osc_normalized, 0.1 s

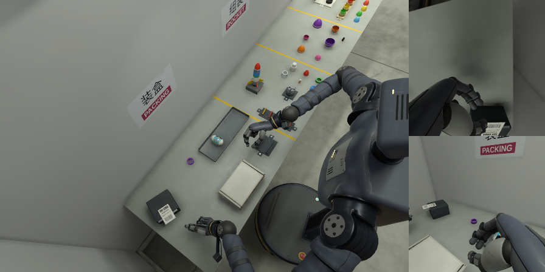R 419 -82 973, 9 67 -74, 98 8 19, 9, tips 15 35 124, 23 59 125, 6 58 125, -9 40 66, -22 39 59. L 535 361 893, 95 21 -22, 19 15 97, 24, tips 15 -27 124, 23 -66 125, 6 -67 125, -10 -40 66, -22 -39 59. Camera 328 412 2030, 26 -38 -89, -90 -42 -9

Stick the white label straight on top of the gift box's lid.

[0.000, 0.000, 0.000, 0.000, 0.000, 0.000, 0.82, 0.000, 0.000, 0.000, 0.000, 0.000, 0.000, 0.000, 0.000, 0.000, 0.000, 0.000, 0.000, 0.000, 0.000, 0.000, 0.085, 0.058, -0.018, 0.087, -0.003, -0.117, 0.50, 0.000, 0.000, 0.000, 0.000, 0.000, 0.000, 0.000, 0.000, 0.000, 0.000, 0.000, 0.000, 0.000, 0.000, 0.000]
